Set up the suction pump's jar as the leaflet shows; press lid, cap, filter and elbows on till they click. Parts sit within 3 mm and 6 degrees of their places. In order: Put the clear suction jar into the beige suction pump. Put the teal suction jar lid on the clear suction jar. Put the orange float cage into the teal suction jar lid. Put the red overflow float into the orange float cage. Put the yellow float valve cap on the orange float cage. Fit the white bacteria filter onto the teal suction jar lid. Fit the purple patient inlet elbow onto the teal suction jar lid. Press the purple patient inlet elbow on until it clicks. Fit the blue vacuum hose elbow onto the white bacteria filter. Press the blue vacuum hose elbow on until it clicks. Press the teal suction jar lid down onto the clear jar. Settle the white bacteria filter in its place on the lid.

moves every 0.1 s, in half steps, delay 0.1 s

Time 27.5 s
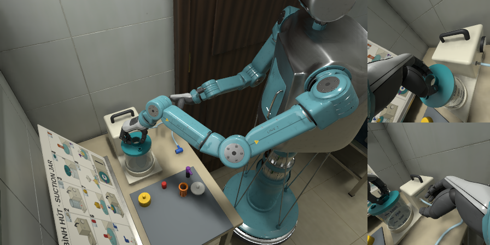C545 R485690453449550430420500559030t515524624i521570625m504570626e587678515 L457686414500600502600501492030t515476624i521432625m504431625e541649372

L502498500t500501500m500499500
L502494500t500502500i500498500m500498500
L500486500t500502500i500498500m500498500
L500478500t500506500i500494500m500494500
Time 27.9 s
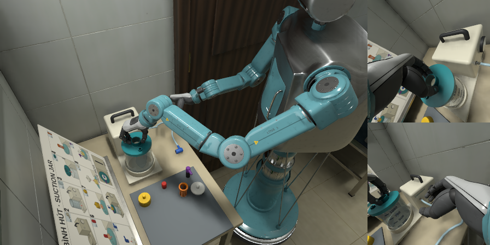C545 R485690453449550430420500559030t515524624i521570625m504570626e587678515 L457686414500600502600500492035t515479624i521429625m504429625e542650371

L500476500t500508500i500491500m500491500
L500482500i500493500
L500490500
L500496500
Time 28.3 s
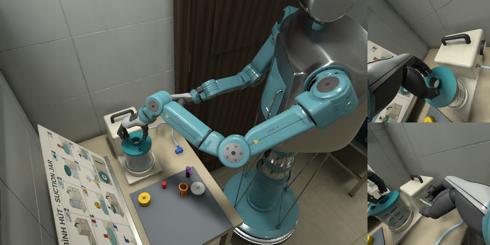C545 R485690453449550430420500559030t515524624i521570625m504570626e587678515 L457681414499600502600501492050t515486624i521421625m504420625e541648371

hold
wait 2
Lt500503501i499496501m500505499
Lt500510501i497487501m501518489
Lt500519501i495480500m501531471
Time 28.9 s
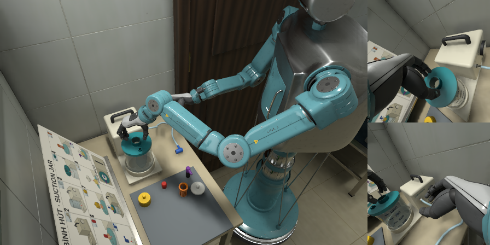C545 R485690453449550430420500559030t515524624i521570625m504570626e587678515 L457681414499600502600501492053t515488624i521418626m504423624e541648371

Lt500521499i495480498m502530458
Lt501516498i498487497m501516464
Li498494498m501506481
Lt500503499m501502493
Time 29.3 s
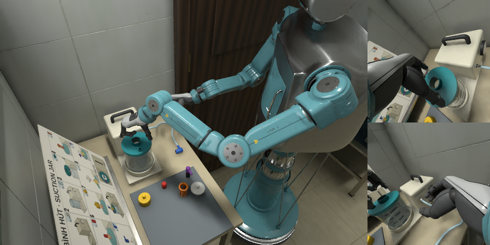C545 R485690453449550430420500559030t515524624i521570625m504570626e587678515 L457681414499600502600501492069t515511624i516397625m506455580e541648371

Lm500501495
L502500498t500498501i500504501e500496492
L515498485506496500500t500493501i500510501
L533496469512492502500t500487501i500511501
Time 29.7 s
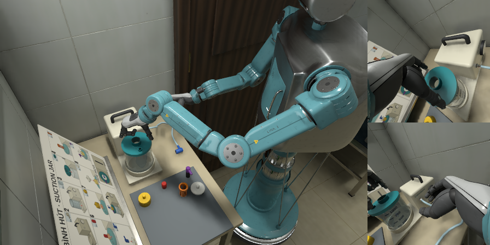C545 R485690453449550430420500559030t515524624i521570625m504570626e587678515 L457681414499600502600501492069t515511623i515398625m506456574e541648371

L554498452518488499500t500487501i500512500
L568496440522484499500i500513500
L574502435526482501500i500512500
L576510435528480501500t500498498i500506500
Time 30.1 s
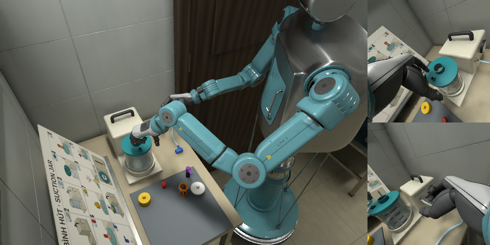C545 R485690453449550430420500559030t515524624i521570625m504570626e587678515 L469680403498599516600502503046t515497626i516414625m506456574e550654358

L572520439530480503500t500493499i500504500
L564528444528480505500t500490499
L560538450528480505500t500497500i500507500
L556544454528480507500t499500500i500501500
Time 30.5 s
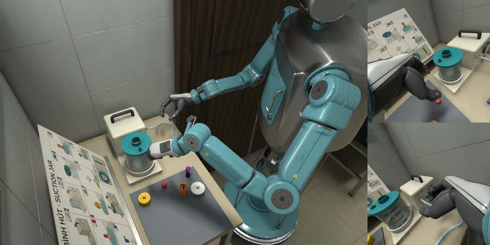C545 R485690453449550430420500559030t515524624i521570625m504570626e587678515 L484684391491593536598503518036t515489624i516420625m506456574e570661343

L552548456528480507500t500499500i500501500
L552550456526480507500t500497500i500497500
L553552458526482509500
L553552458526482509500t500498500
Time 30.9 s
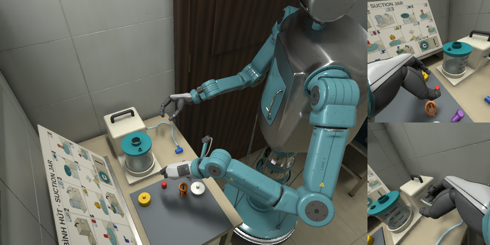C545 R485690453449550430420500559030t515524624i521570625m504570626e587678515 L495694383479583552594503533035t515488624i516421625m506456574e592664337

L553552458528480507500
L551550460526480507500
L543542466522482507500
L533532473516488505500
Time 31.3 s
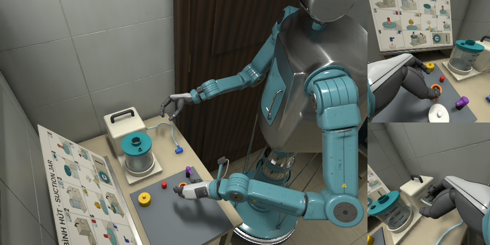C545 R485690453449550430420500559030t515524624i521570625m504570626e587678515 L505704374466569564589501546034t515487624i516420625m506456574e612665337

L517518485510494504500
L506508496
L502504500
hold
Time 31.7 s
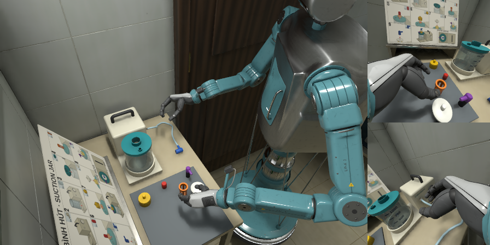C545 R485690453449550430420500559030t515524624i521570625m504570626e587678515 L508707372462564566587500550034t515487624i516420625m506456574e618664337

hold
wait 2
L492510512500498500500
L485520525
L481526529
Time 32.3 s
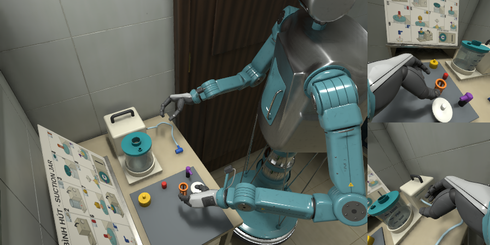C545 R485690453449550430420500559030t515524624i521570625m504570626e587678515 L508708372462564566586500550034t515487624i516420625m506456574e618665339

L483526527t500497500i500503500
L485524525t500495500i500505500
L487518520t500495500
L492510512t500496500i500505500
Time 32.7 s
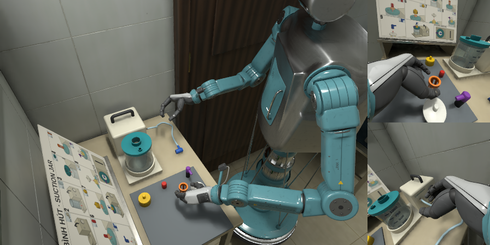C545 R485690453449550430420500559030t515524624i521570625m504570626e587678515 L504714378461564566586500551031t515485624i516422625m506456574e614670345

L498504504t500496500i500505500
Lt500496500
Lt500496500i500505500
Lt500496500i500505500
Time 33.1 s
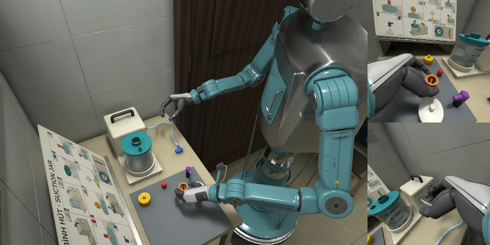C545 R485690453449550430420500559030t515524624i521570625m504570626e587678515 L503715380461564566586500551023t515480624i516428625m506456574e613671347

Lt500496500
Lt500501500i499500500
Lt500493498i500507498m500500499
Lt501486497i502514496m500500497
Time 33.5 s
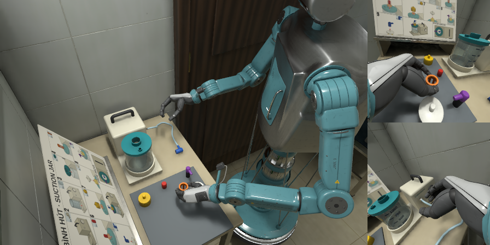C545 R485690453449550430420500559030t515524624i521570625m504570626e587678515 L503715380461564566586500551020t515478625i516430626m506456574e613671347

Lt501480495i502519494
L500496500i502518495m500500497
L500480500i502518495m500500497
L500458498m500500497e506492490
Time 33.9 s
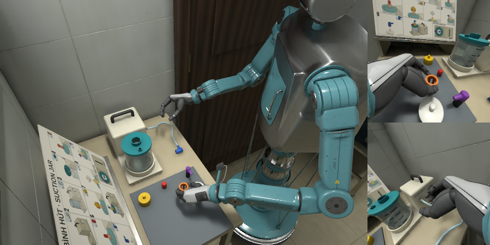C545 R485690453449550430420500559030t515524624i521570625m504570626e587678515 L504715380461564566586500551017t515476624i515432625m506456571e613671347

L500434500m500500497e505490486
L496418504e499492486
L480412513m500500497
L463414525
